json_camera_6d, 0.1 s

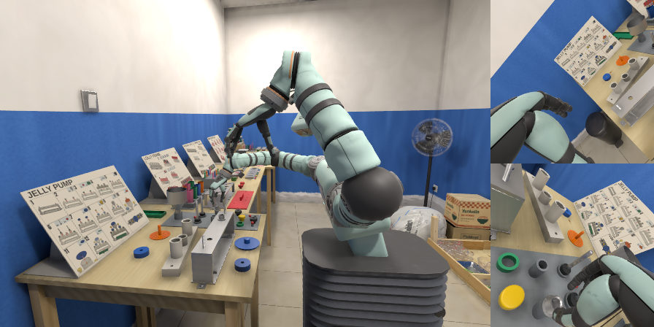R -130 175 1203, 2 98 18, -85 11 -51, 18, tips 12 18 104, 12 61 105, 6 36 62. L 14 -24 600, 2 98 18, 99 1 -15, 81, tips 13 10 103, 18 -89 104, 3 -90 105. Base. Camera 467, -2 -98 -18
{"right": {"position": [-0.130, 0.175, 1.203], "rotation": [0.524, 0.145, -0.840, -0.852, 0.109, -0.513], "gripper": 0.018, "thumb": [0.012, 0.018, 0.104], "index": [0.012, 0.061, 0.105], "middle": [0.006, 0.036, 0.062]}, "left": {"position": [0.014, -0.024, 0.600], "rotation": [0.154, -0.183, 0.971, 0.988, 0.009, -0.155], "gripper": 0.081, "thumb": [0.013, 0.010, 0.103], "index": [0.018, -0.089, 0.104], "middle": [0.003, -0.090, 0.105]}, "base": [0.000, 0.000, 0.000]}

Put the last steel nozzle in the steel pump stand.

{"right": {"position": [-0.131, 0.179, 1.205], "rotation": [0.522, 0.148, -0.840, -0.853, 0.110, -0.510], "gripper": 0.019, "thumb": [0.012, 0.018, 0.104], "index": [0.012, 0.061, 0.105], "middle": [0.006, 0.036, 0.062]}, "left": {"position": [0.014, -0.024, 0.600], "rotation": [0.153, -0.184, 0.971, 0.988, 0.009, -0.154], "gripper": 0.081, "thumb": [0.013, 0.010, 0.103], "index": [0.018, -0.089, 0.104], "middle": [0.003, -0.090, 0.105]}, "base": [0.000, 0.000, 0.000]}
